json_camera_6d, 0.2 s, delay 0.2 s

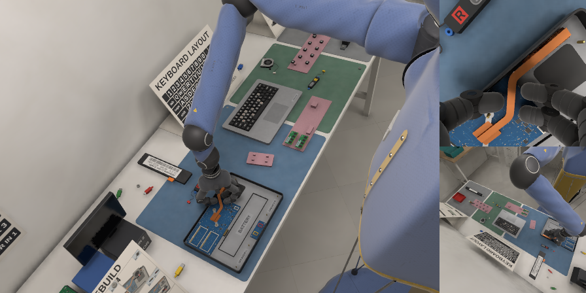R 3 195 1432, 16 62 77, 96 -28 3, 18, tips 0 -22 158, 15 19 160, -15 19 160. Base. Camera 1239, -14 -63 -77
{"arm": {"position": [0.003, 0.195, 1.432], "rotation": [-0.229, -0.733, 0.641, 0.960, -0.277, 0.026], "gripper": 0.018, "thumb": [0.000, -0.022, 0.158], "index": [0.015, 0.019, 0.160], "middle": [-0.015, 0.019, 0.160]}, "base": [0.000, 0.000, 0.000]}

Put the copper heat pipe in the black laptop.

{"arm": {"position": [0.001, 0.190, 1.425], "rotation": [-0.228, -0.733, 0.641, 0.960, -0.279, 0.021], "gripper": 0.021, "thumb": [0.000, -0.025, 0.159], "index": [0.015, 0.019, 0.160], "middle": [-0.015, 0.019, 0.160]}, "base": [0.000, 0.000, 0.000]}
